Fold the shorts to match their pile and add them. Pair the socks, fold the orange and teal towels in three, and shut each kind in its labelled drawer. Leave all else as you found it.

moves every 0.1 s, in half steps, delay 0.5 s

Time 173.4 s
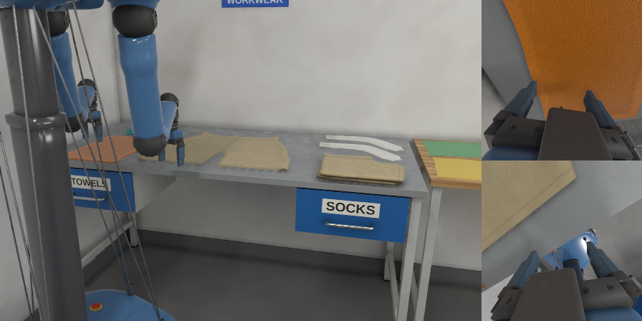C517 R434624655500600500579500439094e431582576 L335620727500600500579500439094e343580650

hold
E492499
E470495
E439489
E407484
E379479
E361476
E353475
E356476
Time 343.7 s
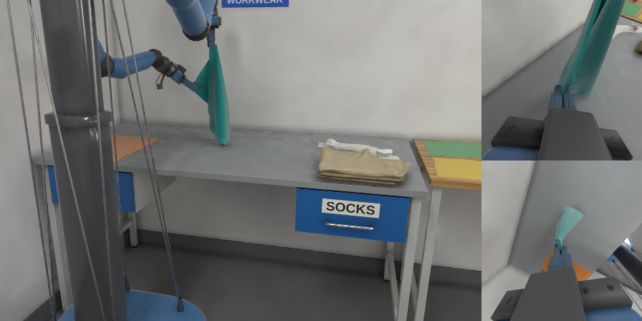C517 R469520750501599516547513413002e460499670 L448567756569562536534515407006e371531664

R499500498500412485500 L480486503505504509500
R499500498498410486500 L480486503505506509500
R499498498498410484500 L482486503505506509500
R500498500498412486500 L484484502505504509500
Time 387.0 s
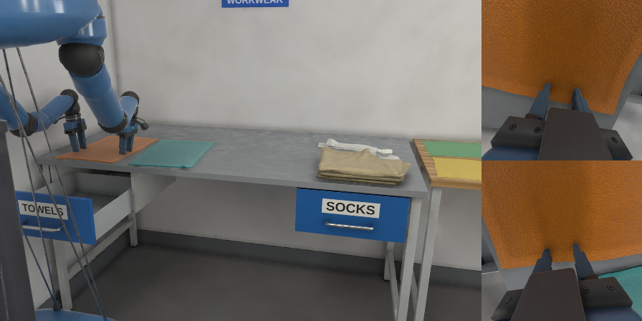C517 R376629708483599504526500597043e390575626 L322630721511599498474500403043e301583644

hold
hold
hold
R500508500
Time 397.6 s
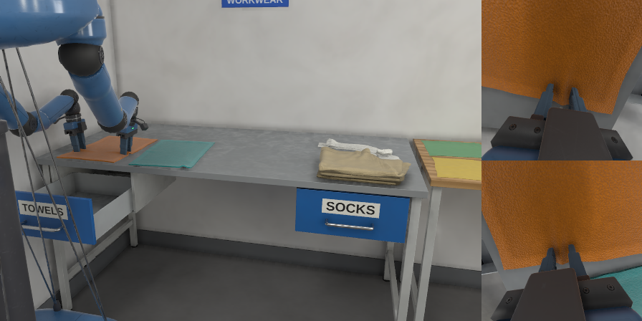C517 R376630709484599505526499597027e389575626 L322630721510599497474500403029e301583645

hold
R500508500501500502494 L500510500498500501494
hold
R500510500
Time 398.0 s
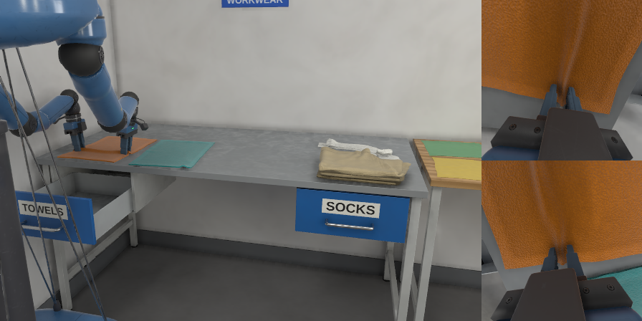C517 R376630709484599505526500597021e389575626 L322630720510599498474500403021e301583645

hold
R499510498498500501494 L500510500500500500494
hold
R500510500
hold
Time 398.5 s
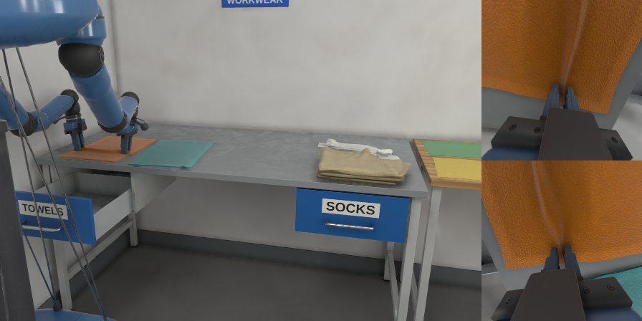C517 R376630709483598505526499597015e390575626 L322630720510599497474500403015e301583645

R500510500500500500495 L500512500498500501495
R500508500500500500495 L500512500498500501495
L500510500
R500510500
hold
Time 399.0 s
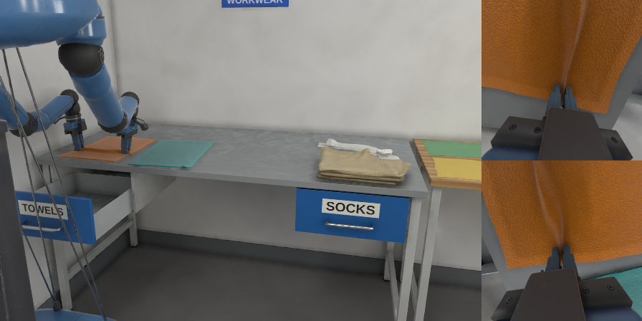C517 R375630708483598505526500597010e390575626 L322630720510599498474501403009e301583644

R500510500498500501490 L500510500499500498490
hold
hold
R500508500 L500512500
hold
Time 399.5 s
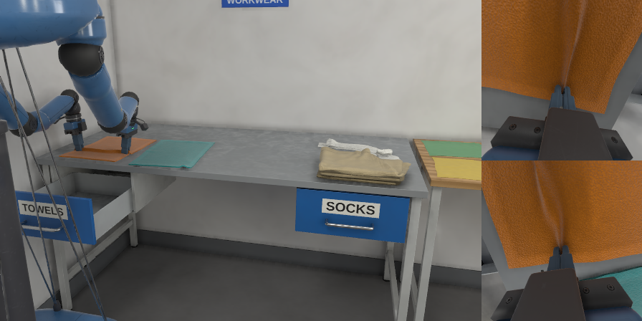C517 R375630708483598505526499597005e389575626 L322630720510600498474500403005e301583645

hold
hold
L501502502500500500500
hold
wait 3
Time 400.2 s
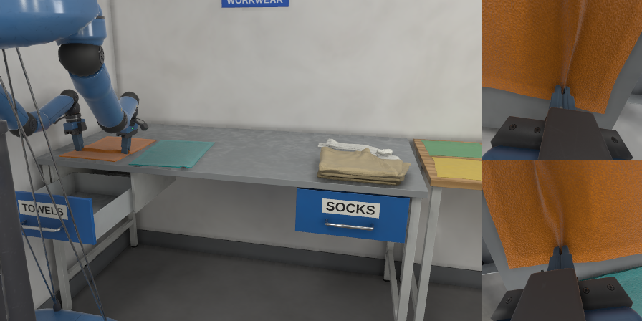C517 R375630708483598505526500597004e389575626 L322630720510599498474501403004e301583644

L501502502
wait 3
L500502500500500500510
L500506500
L501512498498500501500
hold
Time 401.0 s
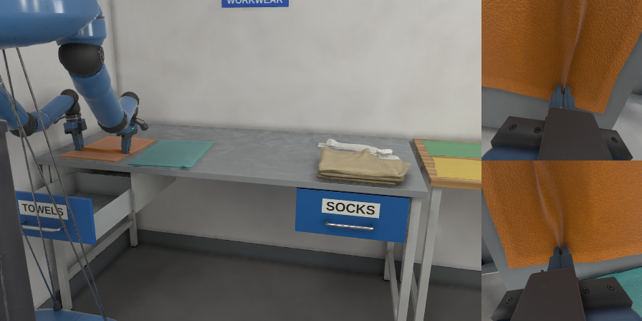C517 R375630708483598505526500597004e389575626 L322630721510599498474501403004e301583644

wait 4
L499512498498498499508
hold
hold
hold
L500512500498500501508
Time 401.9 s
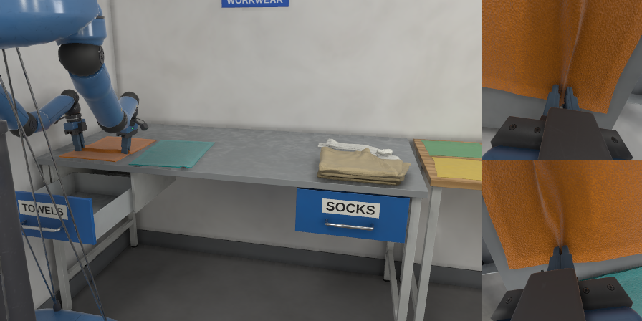C517 R375630708483598505526500597004e389575626 L322630720510600498474501403014e301583644

hold
L499512498500500500508
hold
L500512500498502499507
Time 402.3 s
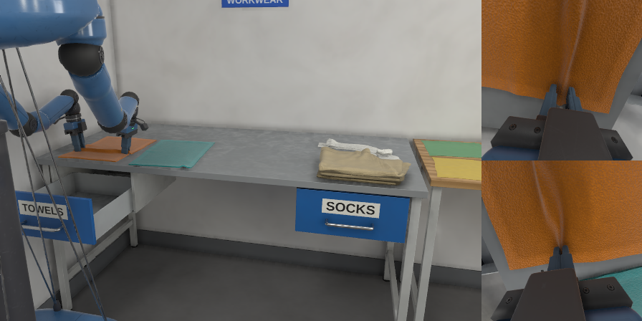C517 R375630708483598505526500597004e389575626 L322630720510599498475500403022e301583644

hold
hold
hold
hold
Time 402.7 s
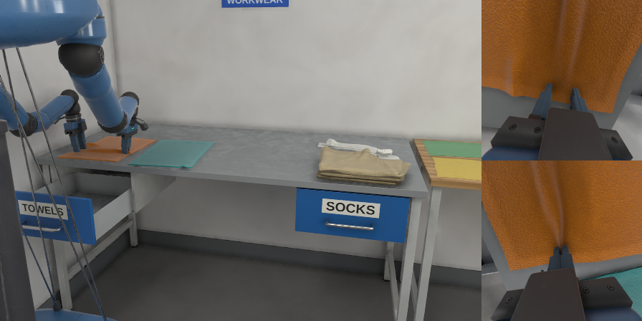C517 R375630708483598505526500597004e389575626 L322630720510600498475501403037e301583644

hold
L500504500
L500498500
L501494504
L503490510500498500500
L504494515
L505500519
L504506515
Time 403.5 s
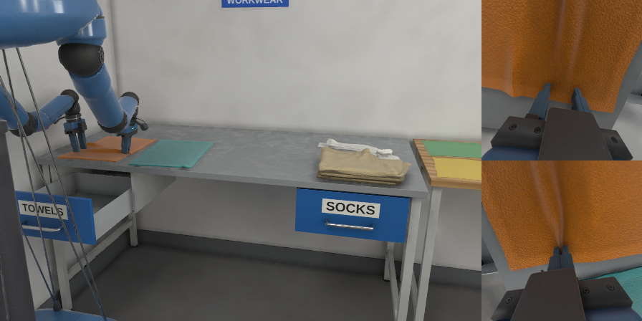C517 R375630708483598505526500597004e389575626 L322630720510599497474500403044e301583645

L503508510
hold
hold
hold
